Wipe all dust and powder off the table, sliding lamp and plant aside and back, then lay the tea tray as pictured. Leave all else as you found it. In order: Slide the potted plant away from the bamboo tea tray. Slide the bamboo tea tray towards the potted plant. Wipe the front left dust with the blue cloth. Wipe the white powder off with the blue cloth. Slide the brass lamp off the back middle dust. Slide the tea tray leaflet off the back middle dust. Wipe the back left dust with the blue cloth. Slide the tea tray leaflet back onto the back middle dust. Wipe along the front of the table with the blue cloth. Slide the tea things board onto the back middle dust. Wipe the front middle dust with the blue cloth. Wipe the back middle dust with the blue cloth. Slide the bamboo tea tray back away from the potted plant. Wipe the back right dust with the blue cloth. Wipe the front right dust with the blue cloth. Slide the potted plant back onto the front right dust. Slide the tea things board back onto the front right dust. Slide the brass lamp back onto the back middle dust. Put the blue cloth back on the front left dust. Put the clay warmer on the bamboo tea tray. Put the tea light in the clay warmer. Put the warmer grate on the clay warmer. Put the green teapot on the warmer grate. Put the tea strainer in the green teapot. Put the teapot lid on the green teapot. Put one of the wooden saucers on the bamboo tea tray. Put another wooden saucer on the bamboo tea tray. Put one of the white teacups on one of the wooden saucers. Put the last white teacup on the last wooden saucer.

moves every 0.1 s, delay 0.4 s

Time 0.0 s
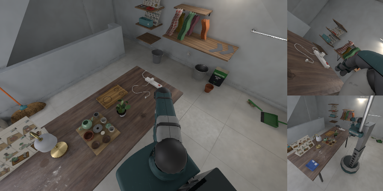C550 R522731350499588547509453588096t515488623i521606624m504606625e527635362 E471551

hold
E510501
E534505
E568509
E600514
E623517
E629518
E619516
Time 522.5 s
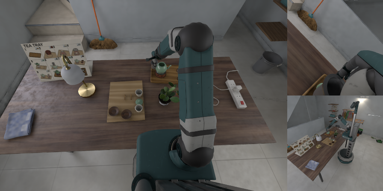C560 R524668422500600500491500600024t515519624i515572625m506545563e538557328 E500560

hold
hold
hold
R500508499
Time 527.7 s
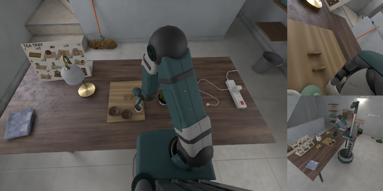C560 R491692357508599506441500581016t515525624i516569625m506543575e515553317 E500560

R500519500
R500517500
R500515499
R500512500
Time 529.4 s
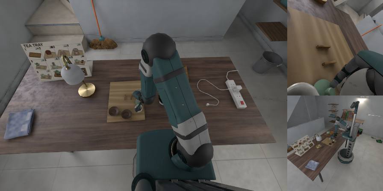C560 R491702357508599506441500581007t515530624i515562625m506543575e511562324 E500560

Rt501507498i501493497m500500497
Rm500500497
Rt500509498i501492498m500500497
Rm500500497
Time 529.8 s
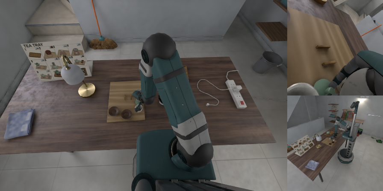C560 R491702357508599506441500581005t515532625i516560626m506543575e511562324 E500560

Rm500500497
R500498500t501508498m500500497
R500487500
R501473500m500500497
R502459501
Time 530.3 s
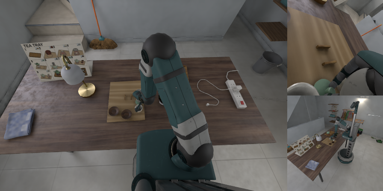C560 R491702357508599506441500581003t515533624i516559626m506544570e511562324 E500560

R503450505500501500500m500500497
R510454516500504500500
R518464528499508500500
R525477540499510500500m500501498
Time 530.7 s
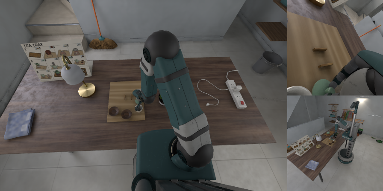C560 R491694357509599506441500581003t515533625i516559626m507544567e515553317 E500560

R529486545500511500500
R531491547500511500500
R532491548500510500500
R532492548501509499500
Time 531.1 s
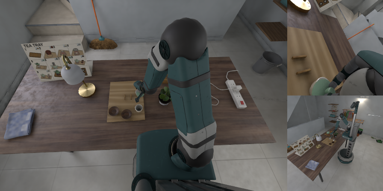C560 R496677366509599505448500585003t515533625i516559626m507544564e524543309 E500560

R532492547501509500500
R532492548500508500500
R532491547500508500500
R532491547501507500500
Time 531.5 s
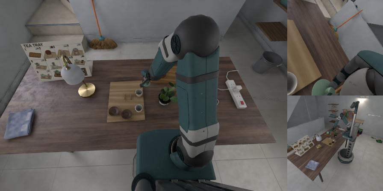C560 R508673385509599504461500592004t515533625i516559626m507545563e530545314 E500560

R532491547501507500500
R531492546501506500500
R530493544501506500500
R524494534501504500500
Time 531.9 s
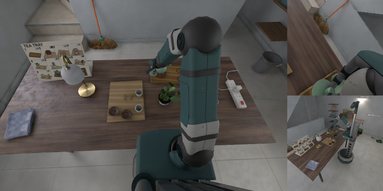C560 R519670403510599502472501596004t515533625i516559626m507545563e534549319 E500560

R516495523500503500500
R508497511
R504499504
hold
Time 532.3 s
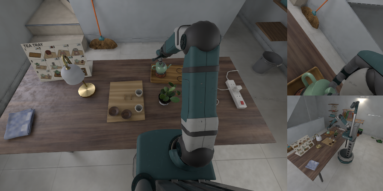C560 R533666424510599502482500598004t515533625i516559626m507545563e540557328 E500560

hold
R500509499501500500500
R501518499
R501519499
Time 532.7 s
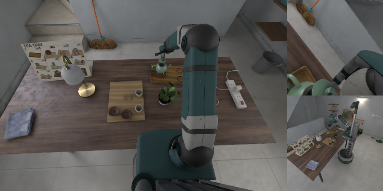C560 R536665428510599501484500599004t515533625i516559626m507545563e541559330 E500560

R501514500
R500511499
R500509500t501506498i501494498
R500505500t500502499i500498499
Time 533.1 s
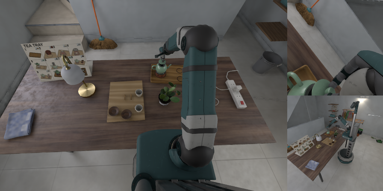C560 R536670428510599502484500599004t515533625i516559626m507545563e541561332 E500560

R500502500t500499500i500501500
Rt500497500i500503500
Rt500495500i500505500
R500500500t500493500i499508500m500499505
